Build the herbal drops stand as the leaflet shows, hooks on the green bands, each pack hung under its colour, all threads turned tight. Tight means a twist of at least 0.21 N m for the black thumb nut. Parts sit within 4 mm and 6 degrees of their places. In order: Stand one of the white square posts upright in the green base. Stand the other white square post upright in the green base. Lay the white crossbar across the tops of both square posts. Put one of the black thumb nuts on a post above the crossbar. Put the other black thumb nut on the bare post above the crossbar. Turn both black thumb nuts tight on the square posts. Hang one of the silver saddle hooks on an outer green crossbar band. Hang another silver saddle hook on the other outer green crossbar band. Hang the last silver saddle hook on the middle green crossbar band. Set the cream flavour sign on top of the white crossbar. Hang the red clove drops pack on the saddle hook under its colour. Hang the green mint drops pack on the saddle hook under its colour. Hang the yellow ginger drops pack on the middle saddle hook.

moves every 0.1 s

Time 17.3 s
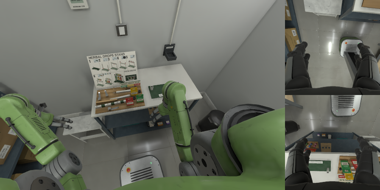C555 R532650315500600500403500476126t518426647i518574647m482574647r482426647e547615245 L377650299500600500597500524126t518574647i518426647m482426647r482574647e429615249 E486554

R501500499 L501499499t500499500i500501500m500501500r500499500
R500501506t500506500i500494500m500494500r500506500 L502500500501505500500t500494500i500506500m500506500r500494500
R499504516t500512500i500489500m500489500r500511500 L504501502501512499500t500488500i500512500m500512500r500488500
R499508530i500489500m500489500r500511500 L506502504502522498500t500488500i500512500m500512500r500488500
R500512542499500500500t500509499i500489499m500489499r500511499 L507503506502531498500t500491500i500511500m500511500r500489500
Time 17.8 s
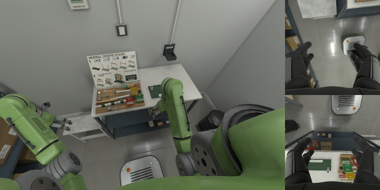C555 R532652322500600499403500476111t518437647i518564647m482564647r482436647e545616252 L378650300501600501600498508110t518563647i518437647m482437647r482563647e429615250 E486554

R505514549t500506500i500489500m500489500r500511500 L508504508503536498500t500494500i500511500m500511500r500489500
R513514550t500505500i500489500m500489500r500511500 L509505508503538497500t500495500i500511500m500511500r500489500
R525512546502500500500t500506500i500488500m500488500r500512500e500506539 L509505507503538497500t500495500i500511500m500511500r500489500
R535510541t500507500i500489500m500489500r500511500e504503533 L509504507503538497500t500494500i500511500m500511500r500489500
R542510534t500508500i500489500m500489500r500511500e508503529 L509503507504538498500t500493500i500511500m500511500r500489500
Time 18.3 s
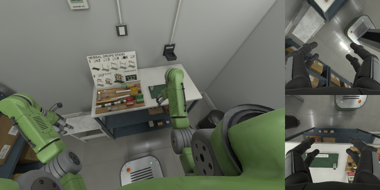C555 R543660348500600498403500475083t518447647i518546647m482546647r482454647e544619273 L383654304509600503578495437083t518553647i518454647m482454647r482546647e430613249 E486554

R546509530503500500500t500508500i500488500m500488500r500512500e511504527 L510503507504538498500t500492500i500511500m500511500r500489500
R549508525503500500500t500508500i500488500m500488500r500512500e513503522 L510504507505538498500t500491500i500512500m500512500r500488500
R552506518t500509500i500488500m500488500r500512500e515501518 L509504507506538498500t500491500i500512500m500512500r500488500
R554504507t500509500i500488500m500488500r500512500e516499510 L508504507507538498500t500491500i500512500m500512500r500488500
R555502495t500510500i500488500m500488500r500512500e516499502 L509504507508538498500t500490500i500512500m500512500r500488500e499501503
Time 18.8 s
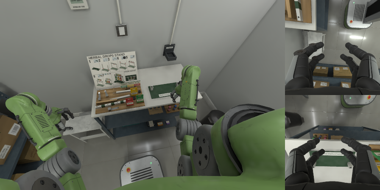C555 R569664357499600500403499475053t518461647i518529647m482529647r482471647e551620284 L387657309515599505519502402053t518540647i518471647m482471647r482529647e430611250 E486554

R553500484t500512500i500493500m500493500r500507500e514499495 L509504507508538498500t500488500i500507500m500507500r500493500e498504504
R548499477t500512500i500494500m500494500r500506500e508501495 L509505507508538498500t500488500i500506500m500506500r500494500e497503505
R539497478500500499500t500512500i500496500m500496500r500504500 L508504508508538499500t500487500i500504500m500504500r500496500
R528498483t500503499i500493498m500493498r500507498 L508505507508538499500t500496499i500507498m500507498r500493498
R516499490t500513496i500479492m500479492r500521492 L508504507509537499500t500487495i500522492m500522492r500478492
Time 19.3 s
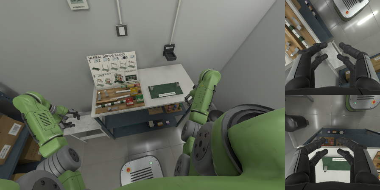C555 R589663349500600501403500475028t518475646i518519646m482519646r482481646e557619281 L392659313522597506453516413028t518524647i518481646m482481646r482519646e429611253 E486554

R506500495t500504500i500499500m500499500r500501500 L508504508510537499500t500498499i500502499m500502499r500498499e498502504
Rt500509498i500490497m500490497r500510497e500496500 L508504508511537499500t500489497i500511496m500511496r500489496e499504503
Rt500498502i500511504m500511504r500489504e499496500 L508504507511537499500t500502503i500489504m500489504r500511504e499501503
R500498499e500499500 L508504507512537499500t500502502e499497503
L508505507512537499500
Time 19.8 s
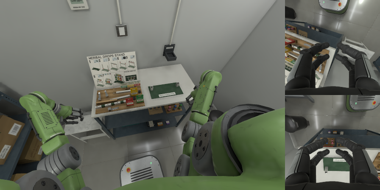C555 R590664348500600500403500475022t518480646i518518646m482518646r482482646e557619280 L397662318529595508411530467021t518520646i518482646m482482646r482518646e428611254 E486554

Ri500504501m500504501r500496501 L508504507512536500500
L509504507512536500500
L509504507513537500500
L508504508514536500500
L508505507515536500500e499505503
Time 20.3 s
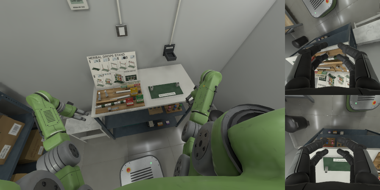C555 R590663348500600500403500476025t518480647i518520647m482520647r482480647e557619280 L401664322535593509411530535025t518521647i518480647m482480647r482520647e428610256 E486554

L508504507516535500500
L509504507516535500500
L508504507516535500500
L508505507516535500500
L508504507516534500500
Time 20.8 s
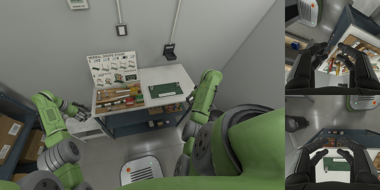C555 R590663348500600500403500476025t518480647i518520647m482520647r482480647e557618280 L406666327541590511453511587025t518521647i518480647m482480647r482520647e427610258 E486554

L507503506513528500500
L505503503509520500500
L503501502506512500500
L501500500503505500500
hold
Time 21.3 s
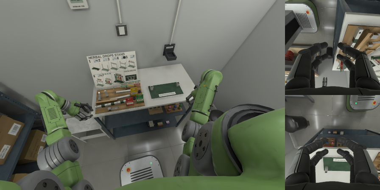C555 R590663348500600500403500476025t518480647i518520647m482520647r482480647e557618280 L408667329544589510477500597025t518521647i518480647m482480647r482520647e426609260 E486554

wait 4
R500499498 L500499498
hold
L500499498
hold
hold
E503502
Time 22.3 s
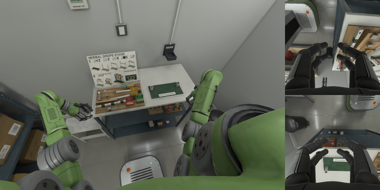C555 R590662348500600500403500476025t518480647i518520647m482520647r482480647e557618280 L408667328544589510477500597025t518521647i518480647m482480647r482520647e426609260 E486554

E521510
E547524
E569534
E570535
E550525
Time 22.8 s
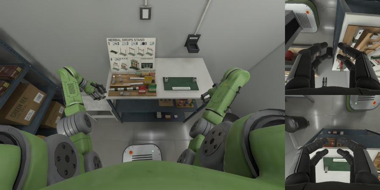C561 R614660326500600500400500498025t518480647i518520647m482520647r482480647e567616267 L432665348546589500500500600025t518521647i518480647m482480647r482520647e435607278 E499561

hold
hold
hold
hold
hold
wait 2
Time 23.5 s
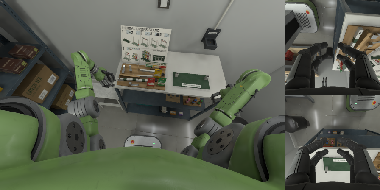C564 R622660315500600500400500507025t518480647i518520647m482520647r482480647e570615262 L443664355545589496509500600025t518521647i518480647m482480647r482520647e439606284 E504563

B505496499
B514489498
B524481496
B533475495
R505504504499500501500 B540469494
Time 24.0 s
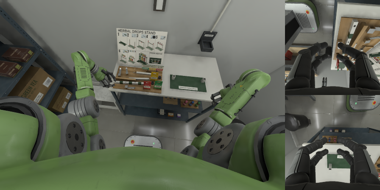C564 R623659316501600501400500507025t518480647i518520647m482520647r482480647e570616262 L444664356546589496509500600025t518521647i518480647m482480647r482520647e439607284 E504563

B547463493
B550460492
B552459492
B552459492
B550461492
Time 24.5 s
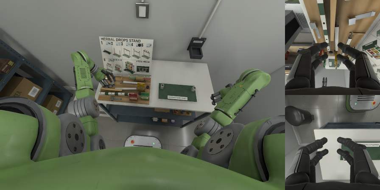C564 R622660315500600500400500507025t518480647i518520647m482520647r482480647e567615259 L443664355545589496509500600025t518521647i518480647m482480647r482520647e437606281 E504563

B546464492
B540468493
B533474495
B525481496
B515489498
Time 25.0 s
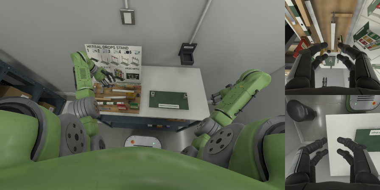C564 R621660314500600500400500507025t518480647i518520647m482520647r482480647e567615259 L442664354545589496509500600025t518521647i518480647m482480647r482520647e437606281 E504563

hold
hold
hold
hold
hold
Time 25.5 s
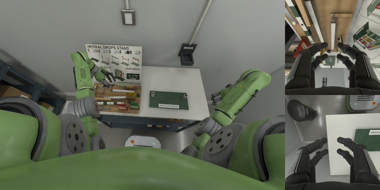C564 R623659316500600500400500508025t518480647i518520647m482520647r482480647e571615263 L444664355546589496509500600025t518521647i518480647m482480647r482520647e440607285 E504563

hold
hold
hold
hold
hold
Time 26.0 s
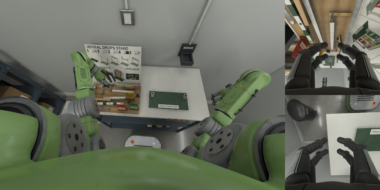C564 R622660315500600500400500507025t518480647i518520647m482520647r482480647e570615262 L443664355545589496509500600025t518521647i518480647m482480647r482520647e439606284 E504563

L498507498
L498517500
L498526500
L497530500
L497526499501499500500
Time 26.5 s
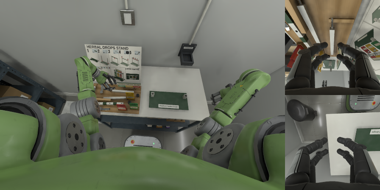C564 R622660315500600500400500507025t518480647i518520647m482520647r482480647e570615262 L442675355546589495509501600025t518521647i518480647m482480647r482520647e439610285 E504563

L498518498
L499509498
hold
L500499499
hold
hold
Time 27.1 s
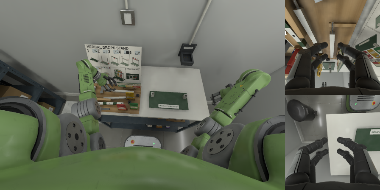C564 R622660315500600500400500507025t518480647i518520647m482520647r482480647e570615262 L442679355545589497508500600025t518521647i518480647m482480647r482520647e439613285 E504563

hold
L501505499
L502512498500499501500
L502515498
L501515499500500500500
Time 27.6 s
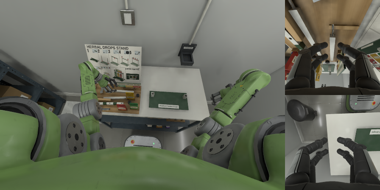C564 R622660315500600500400500507025t518480647i518520647m482520647r482480647e570615262 L443684355545589497508500600025t518521647i518480647m482480647r482520647e439614284 E504563

Re500499501 L500514500e499510503
L499513499
L499511498
L499508499
L500505499
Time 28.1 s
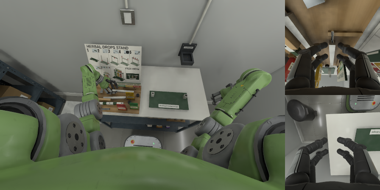C564 R622659315500600500400500507025t518480647i518520647m482520647r482480647e570614262 L443689355545589496508500600025t518521647i518480647m482480647r482520647e439617285 E504563

hold
hold
Lt500497500i500503500m500503500r500497500
Lt500495500i500505500m500505500r500495500
Lt500495500
Lt500495500i500505500m500505500r500495500
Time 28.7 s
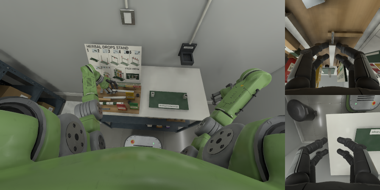C564 R622659315500600500400500507025t518480647i518520647m482520647r482480647e570614262 L443689355545589497508500600016t518516647i518484647m482484647r482516647e439618285 E504563

Lt500495500i500505500m500505500r500495500
Lt500495500i500505500m500505500r500495500
Lt500500499i500500499m500505500r500495500
Lt500501499i500500499m500505500r500495500
Lm500505500r500495500
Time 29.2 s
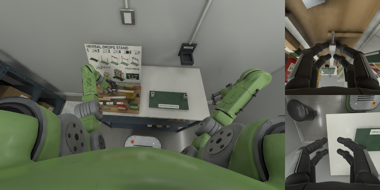C564 R622659315500600500400500507025t518480647i518520647m482520647r482480647e570614262 L443689355545589497508500600015t518515647i518484647m482490647r482509647e439618285 E504563

Lm500505500r500495500
Lt500494498i500508497m500509496r500492496
Lt500482492i500525488m500525486r500476486
Lt500473485i500538477m500538473r500462473
Lt500471483i500540473m500541468r500459469
hold
Li500539474r500459468
hold
Lm500542468
hold
L499499498
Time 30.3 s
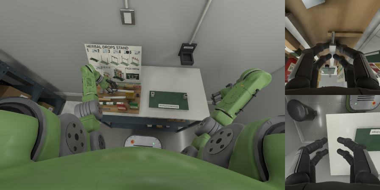C564 R622659315500600500400500507025t518480647i518520647m482520647r482480647e570614262 L443689355545589496508500600009t518513646i518487646m482491647r482509647e439618285 E504563

L496499494500497500500
L492499490500494500500
L491499488500493500500
L492499488500493501500
L495499492
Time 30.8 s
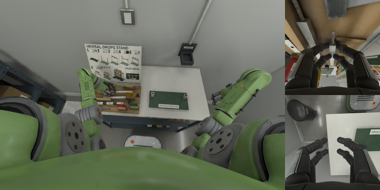C564 R622659315500600500400500507025t518480647i518520647m482520647r482480647e570614262 L439689350545589501497500600009t518512645i518487646m482491647r482509647e439620279 E504563

hold
L500499500500500500500
hold
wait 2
Lt500485493i500522489m500524487r500476487
L499499499t500501500i500501500m500501500r500499500
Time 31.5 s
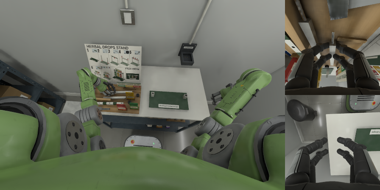C564 R622659315500600500400500507025t518480647i518520647m482520647r482480647e570614262 L439689350545589501497500600009t518513646i518487646m482491647r482509647e439620279 E504563

Li500499500m500499500r500501500
Lt500501500i500499500m500498500r500502500
Lt500501500i500498500m500497500r500503500
Lt500502500i500498500m500496500r500504500
Lt500506500i500495500m500491500r500509500
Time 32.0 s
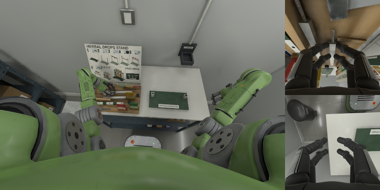C564 R622659315500600500400500507025t518480647i518520647m482520647r482480647e570614262 L439689350545589501497500600016t518516646i518484646m482488648r482512647e439620279 E504563

Li500495500m500492499
Lt500503500i500497500
Lt500499500r500503499
hold
Li500501500
hold
L499499499
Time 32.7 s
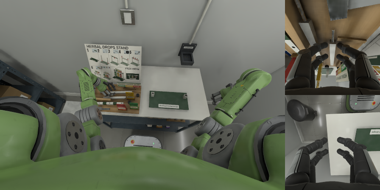C564 R622659315500600500400500507025t518480647i518520647m482520647r482480647e570614262 L439689350545589501497500600022t518519646i518480646m482480647r482520646e439620279 E504563

L499495499
L500487499
L501482499500500504500t500502500i500499500m500499500r500501500
L504480499500500511500
L507484499499500520500
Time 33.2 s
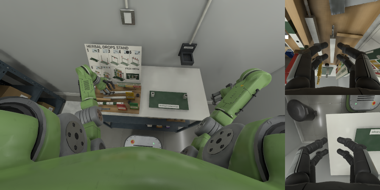C564 R622659315500600500400500507025t518480647i518520647m482520647r482480647e570614262 L439683350538592501497500600024t518520646i518480646m482480647r482520646e441618277 E504563

L510490499499500527500
L509495499499500526500
L507497500499500520500
L503499500499500512500
L500500500500500506500
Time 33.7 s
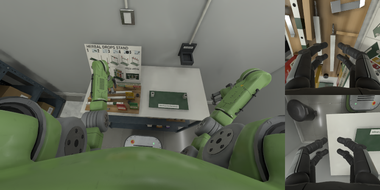C564 R622659316500600500400500507025t518480647i518520647m482520647r482480647e570614262 L442680350501600500497500600025t518521646i518480646m482480647r482520646e448617274 E504563

L499500499
hold
hold
L500508499500501499500
L500517500
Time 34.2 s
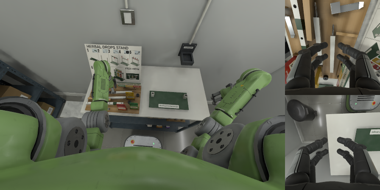C564 R622659316500600500400500507025t518480647i518520647m482520647r482480647e570614262 L442680350499600500497500600025t518521646i518480646m482480647r482520646e449618273 E504563

L499520500
L499518499
L499515499
L500512498
L500506499
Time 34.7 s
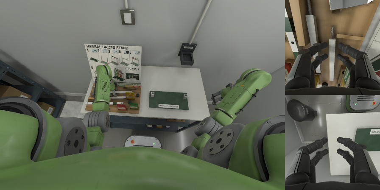C564 R622659315500600500400500507025t518480647i518520647m482520647r482480647e570614262 L442690350500600500498500600025t518521646i518480646m482480647r482521646e449621274 E504563

hold
hold
Lt500499500i500502500m500503500r500498500
Lt500496500i500504500m500505500r500496500
Lm500505500r500496500
Lt500496500i500504500m500505500r500496500
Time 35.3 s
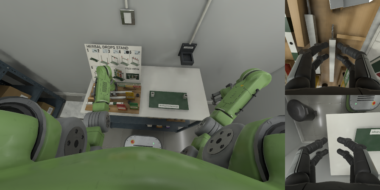C564 R622659316500600500400500507025t518480647i518520647m482520647r482480647e570614262 L442691350500600500498500600019t518518646i518483646m482483647r482518646e449621274 E504563

Lt500496500i500504500m500505500r500496500
Lt500496501i500504501m500505500r500496501
Li500504500m500501499r500495500
Lt500496498i500507497m500509496r500492497
Lt500484492i500524488m500526487r500476488
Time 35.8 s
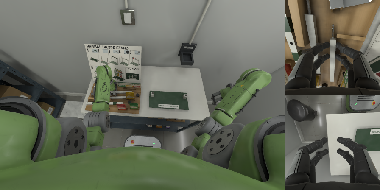C564 R622659316500600500400500507025t518480647i518520647m482520647r482480647e570614262 L442691351500600500498500600013t518515647i518486647m482486647r482514647e449621274 E504563

L499500499500500499500t500474485i500537476m500539476r500463476
Lt500472483i500540473m500542472r500460473
hold
L500499499m500540473
hold
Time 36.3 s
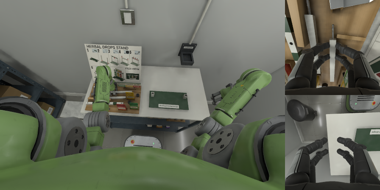C564 R622659315500600500400500507025t518480647i518520647m482520647r482480647e570614262 L442691350501600500498500600009t518513645i518488646m482488646r482513646e449621274 E504563

hold
L500491499
L500481499
L501471499
L505466499501500500500
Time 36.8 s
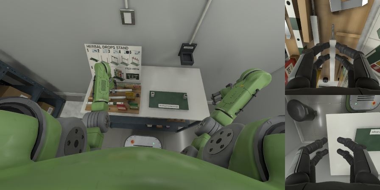C564 R622659315500600500400500507025t518480647i518520647m482520647r482480647e570614262 L442682350500600500498500600009t518513645i518488646m482488646r482513646e449619273 E504563

L516462500
L528462501501500500500
L537468507501500500500
L543476513
L547483517
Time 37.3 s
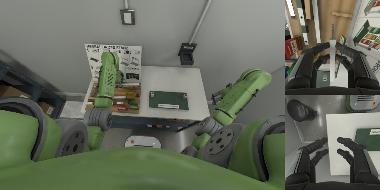C564 R622659316500600500400500507025t518480647i518520647m482520647r482480647e570614262 L460666355500600502498498600009t518513645i518488646m482488646r482513646e453614276 E504563

L548486518
L548488519
L547489519499500499500
L547490519
L547490519
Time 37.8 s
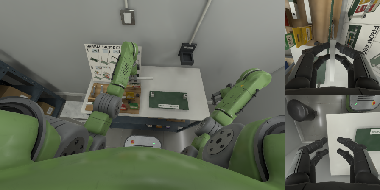C564 R622659315500600500400500507025t518480647i518520647m482520647r482480647e570614262 L485661365500600501498499600009t518513645i518488646m482488646r482513646e462609289 E504563

L547491519500500499500
L544491518
L535492515
L524494510
L512497504
